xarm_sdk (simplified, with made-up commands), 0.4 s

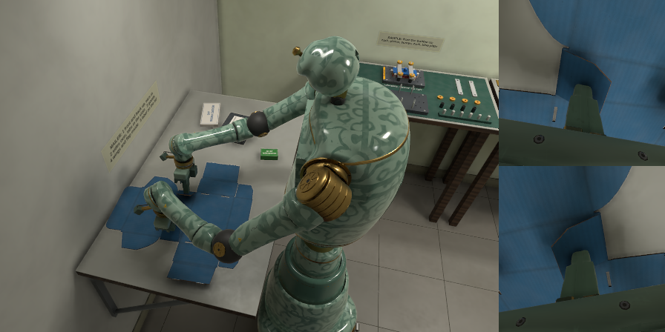R 524 -61 45, -1 15 -99, 5 -99 -15, 0. L 516 118 45, 0 -14 -99, 5 -99 14, 0. Base. Camera 85 824 1145, 15 -69 -71, -98 -22 1
right.set_servo_cartesian([523.6, -60.8, 45.1, -171.6, 0.2, 3.1])
right.set_gripper_position(0)
left.set_servo_cartesian([515.8, 117.7, 44.9, 172.0, 0.3, 2.6])
left.set_gripper_position(0)
base.move(0.0, 0.0, 0.0)

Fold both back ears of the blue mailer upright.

right.set_servo_cartesian([519.5, -121.5, 68.6, -179.9, 0.5, 3.0])
left.set_servo_cartesian([505.4, 177.1, 69.1, 180.2, 0.2, 2.7])
base.move(-0.1, 0.0, 0.0)
